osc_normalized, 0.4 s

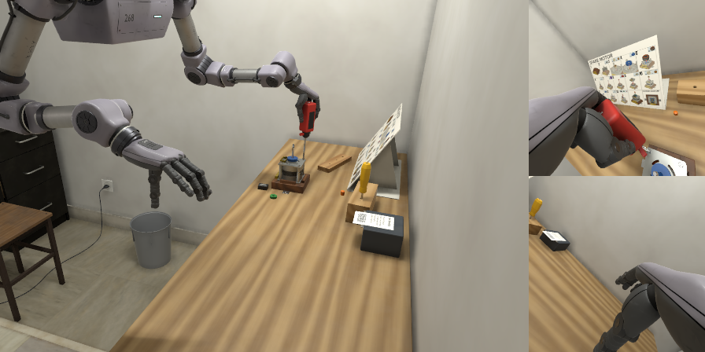R 323 -290 287, 35 -8 -93, 93 13 34, 96, tips 15 -12 123, 26 105 124, 5 106 125, -16 106 122, -40 102 103. L 419 484 263, 2 -4 -100, -70 -71 1, 34, tips 23 -18 124, 22 -68 125, 5 -65 124, -12 -43 56, -28 -40 51. Base. Camera 698 -911 658, -27 87 -41, 95 31 3

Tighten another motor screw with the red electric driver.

[0.000, 0.000, 0.000, 0.000, 0.000, 0.000, -1.00, 0.000, 0.000, 0.000, 0.000, 0.000, 0.000, 0.000, 0.000, 0.000, 0.000, 0.000, 0.000, 0.000, 0.000, 0.000, 0.000, 0.001, -0.019, 0.000, 0.000, 0.000, 0.60, -0.007, 0.001, -0.006, 0.000, 0.000, 0.000, 0.000, -0.006, 0.007, 0.000, 0.000, 0.000, 0.000, 0.000, 0.000, 0.000, 0.000, 0.000]
